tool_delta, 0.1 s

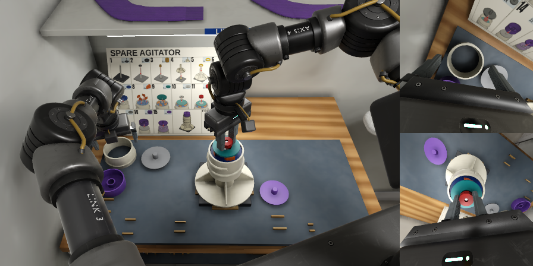R 54 607 540, 0 100 0, -77 0 -63, 29. L -280 728 655, -6 97 25, 97 0 25, 110. Base. Camera 814, -2 73 69, 100 2 0

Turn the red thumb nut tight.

R500500500500500501515 L500500500 B500500500
